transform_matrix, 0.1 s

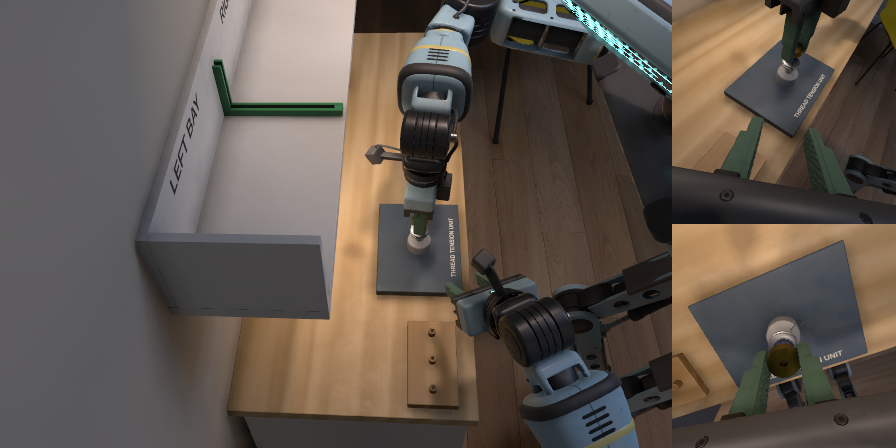R 493 -33 92, 0 -1 -100, -21 -98 1, 28. L 436 129 131, 27 -74 -62, -94 -34 -1, 42. Base. Camera 582 700 1020, 5 -62 -78, -100 -1 -6
right matrix: 0.979 -0.205 -0.004 0.493 -0.205 -0.979 -0.007 -0.033 -0.002 0.008 -1.000 0.092; gripper: 0.028
left matrix: 0.205 -0.940 0.272 0.436 -0.582 -0.340 -0.739 0.129 0.787 -0.007 -0.617 0.131; gripper: 0.042
base: 0.000 0.000 0.000

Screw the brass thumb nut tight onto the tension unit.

right matrix: 0.954 -0.301 0.002 0.494 -0.301 -0.954 -0.010 -0.035 0.005 0.009 -1.000 0.092; gripper: 0.000
left matrix: 0.205 -0.940 0.272 0.436 -0.582 -0.340 -0.738 0.129 0.787 -0.007 -0.617 0.131
